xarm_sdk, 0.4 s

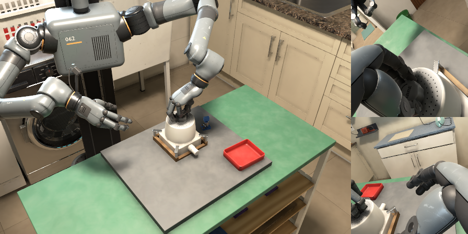R 535 22 224, -16 81 -57, 98 20 1, 88, tips 17 -5 124, 28 99 125, 6 99 125, -13 40 67. L 525 244 157, 1 0 -100, -12 99 0, 29, tips 16 -26 123, 26 -71 125, 6 -73 125, -13 -41 62. Camera 1435 -116 945, -73 27 -63, 35 94 0
right.set_servo_cartesian([535.4, 22.4, 224.1, 179.1, -55.1, 102.0])
right.set_gripper_position(776)
right.move_thumb(16.9, -5.2, 123.5)
right.move_index(28.3, 98.7, 124.8)
right.move_middle(5.6, 99.1, 124.5)
right.move_ring(-13.1, 40.1, 67.2)
left.set_servo_cartesian([524.7, 244.1, 156.7, 180.0, 0.3, -173.3])
left.set_gripper_position(256)
left.move_thumb(15.8, -26.3, 123.3)
left.move_index(25.7, -70.7, 124.7)
left.move_middle(5.6, -72.6, 124.6)
left.move_ring(-13.2, -40.6, 61.6)

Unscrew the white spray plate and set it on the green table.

right.set_servo_cartesian([536.0, 22.1, 223.3, 179.2, -55.1, 101.9])
right.set_gripper_position(777)
right.move_thumb(17.0, -5.5, 124.0)
right.move_index(28.5, 98.8, 124.7)
right.move_middle(5.6, 99.0, 124.6)
right.move_ring(-13.1, 39.8, 67.2)
left.set_servo_cartesian([524.6, 244.0, 156.9, 180.3, 0.4, -134.6])
left.set_gripper_position(128)
left.move_thumb(25.1, -77.3, 93.3)
left.move_index(22.7, -39.6, 112.2)
left.move_middle(5.6, -43.2, 111.1)
left.move_ring(-13.3, -41.1, 58.4)
